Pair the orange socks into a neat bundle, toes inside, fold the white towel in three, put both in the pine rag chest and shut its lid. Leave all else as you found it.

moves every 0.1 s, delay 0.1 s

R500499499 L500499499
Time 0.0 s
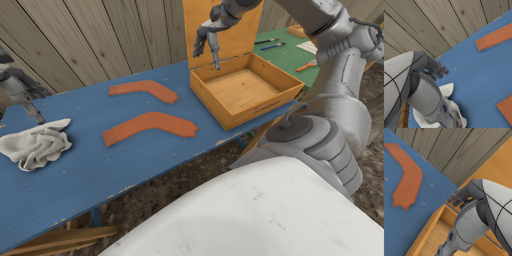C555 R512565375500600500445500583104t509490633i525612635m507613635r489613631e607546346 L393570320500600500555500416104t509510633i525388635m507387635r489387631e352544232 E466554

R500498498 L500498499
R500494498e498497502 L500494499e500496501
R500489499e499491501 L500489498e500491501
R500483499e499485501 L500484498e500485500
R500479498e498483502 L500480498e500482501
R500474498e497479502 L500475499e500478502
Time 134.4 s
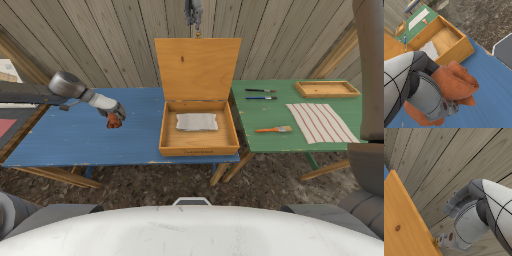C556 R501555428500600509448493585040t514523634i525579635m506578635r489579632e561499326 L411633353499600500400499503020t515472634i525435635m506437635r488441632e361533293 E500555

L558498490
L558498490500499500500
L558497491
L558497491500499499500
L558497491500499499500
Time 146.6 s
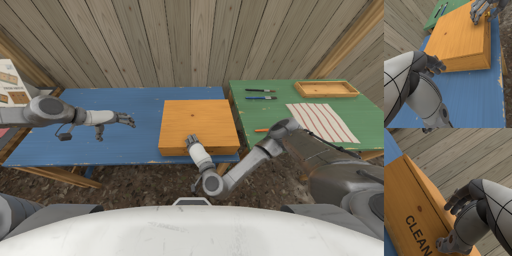C555 R502649326499572569449440561057t513515634i525588635m506588635r489588632e590607316 L416627331500600500419500441104t508520627i525377629m507377629r488377625e350527264 E500555

B485500500
B469500499
B454500499
R501497494 B445500499
B441500499
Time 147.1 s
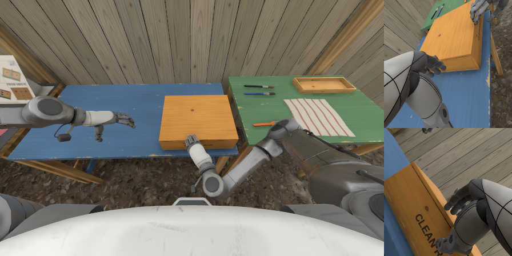C556 R502649325499572569449440561057t513514634i525588635m506588635r489588632e590607317 L416627330500600500419500441104t508520627i525377629m507377629r488377625e350527264 E500555

B444500499
B453500499
B468500500
B484500500
hold
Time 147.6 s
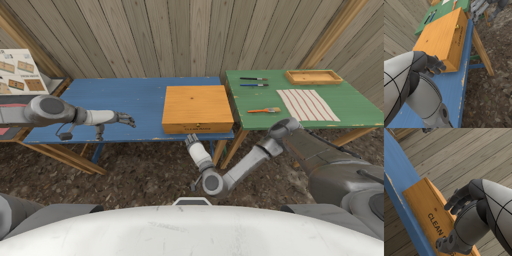C555 R502649328499572570449440561057t513514634i525588635m506588635r489588632e590606318 L416626332500600501419500441104t508520627i525377629m507377629r488377625e350527266 E500555

hold
hold
hold
hold
hold
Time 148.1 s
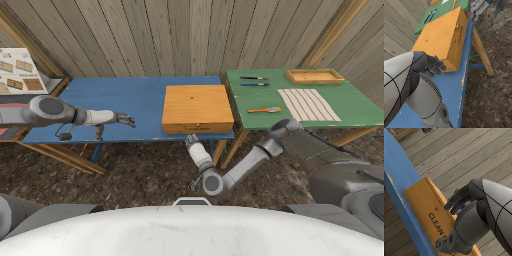C555 R502649326499572569449440561057t513514634i525588635m506588635r489588632e590606316 L416626331500600500419500441104t508520627i525377629m507377629r488377625e350527264 E500555

hold
hold
hold
hold
hold
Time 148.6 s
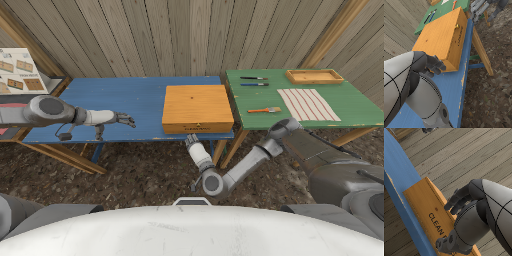C555 R502649326499572569449440561057t513514634i525588635m506588635r489588632e590606316 L416627331500600500419500441104t508520627i525377629m507377629r488377625e350527264 E500555

hold
hold
hold
hold
hold
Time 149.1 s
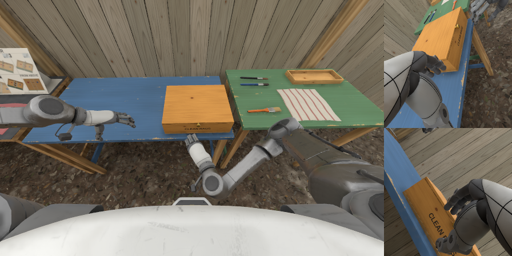C555 R502649326499572569449440561057t513514634i525588635m506588635r489588632e590606316 L416627331500600500419500441104t508520627i525377629m507377629r488377625e350527264 E500555

hold
hold
hold
hold
hold
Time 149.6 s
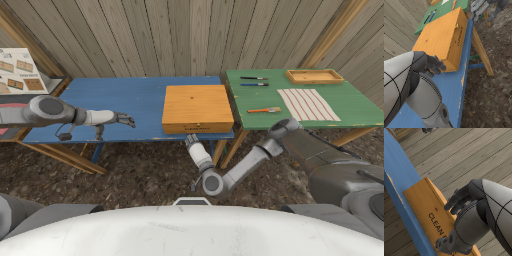C555 R502649326499572569449440561057t513514634i525588635m506588635r489588632e590606316 L416627331500600500419500441104t508520627i525377629m507377629r488377625e350527264 E500555

done
